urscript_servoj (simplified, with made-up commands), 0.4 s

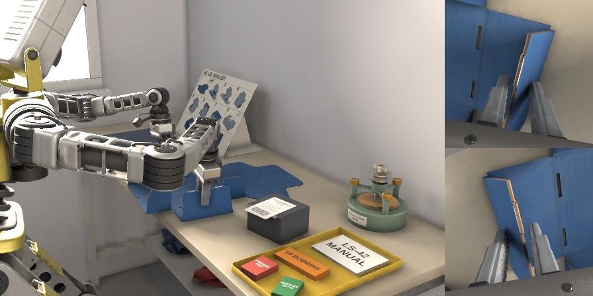R joints 81 43 -84 97 -91 83 -126, 465 -152 54, 0 17 -99, 1 99 17, 24. L joints 63 47 -58 97 80 -96 44, 467 214 54, 0 -17 -99, 1 99 -17, 24. Torso joints 336. Base. Camera -1 -1356 612, 38 87 -31, 92 -40 0
right: servoj([1.4214, 0.7466, -1.4652, 1.7015, -1.5808, 1.4486, -2.1919])
right: rq_move(199)
left: servoj([1.0977, 0.8161, -1.0100, 1.6902, 1.3980, -1.6833, 0.7638])
left: rq_move(200)
set_torso([0.336])
set_base([0.000, 0.000, 0.0000])

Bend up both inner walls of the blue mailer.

right: servoj([1.4284, 0.7392, -1.5139, 1.6926, -1.6449, 1.4998, -2.1838])
left: servoj([1.1043, 0.8210, -1.0584, 1.6856, 1.3175, -1.7192, 0.7538])
set_base([0.000, 0.000, -0.0001])
